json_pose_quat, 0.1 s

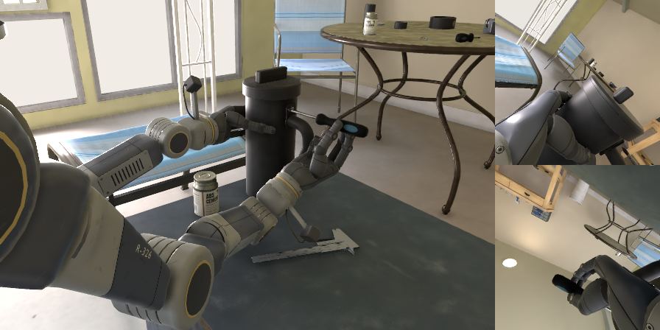R 696 -47 215, 34 -18 92, 94 1 -35, 16, tips 17 29 124, 24 60 125, 7 60 125, -10 43 56, -22 42 51. L 698 155 179, 81 -57 -14, -57 -82 1, 96, tips 14 11 123, 21 -109 122, 4 -109 123, -12 -108 121, -28 -102 104. Camera 95 -446 467, 61 67 -42, 74 -68 0
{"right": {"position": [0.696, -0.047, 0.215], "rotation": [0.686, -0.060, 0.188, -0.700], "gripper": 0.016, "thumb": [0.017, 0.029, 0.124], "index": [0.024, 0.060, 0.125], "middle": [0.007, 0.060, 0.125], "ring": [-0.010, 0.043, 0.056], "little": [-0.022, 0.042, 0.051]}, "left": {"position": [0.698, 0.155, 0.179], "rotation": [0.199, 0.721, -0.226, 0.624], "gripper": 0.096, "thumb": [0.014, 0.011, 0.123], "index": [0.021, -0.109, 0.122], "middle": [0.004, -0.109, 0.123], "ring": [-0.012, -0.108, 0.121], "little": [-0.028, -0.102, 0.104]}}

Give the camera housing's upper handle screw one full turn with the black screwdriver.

{"right": {"position": [0.697, -0.046, 0.216], "rotation": [0.688, -0.060, 0.188, -0.698], "gripper": 0.000, "thumb": [0.023, 0.071, 0.103], "index": [0.020, 0.040, 0.116], "middle": [0.005, 0.043, 0.116], "ring": [-0.011, 0.042, 0.056], "little": [-0.021, 0.041, 0.051]}, "left": {"position": [0.699, 0.155, 0.179], "rotation": [0.199, 0.721, -0.225, 0.624], "gripper": 0.092, "thumb": [0.014, 0.003, 0.124], "index": [0.021, -0.102, 0.124], "middle": [0.004, -0.107, 0.124], "ring": [-0.012, -0.104, 0.122], "little": [-0.028, -0.104, 0.103]}}
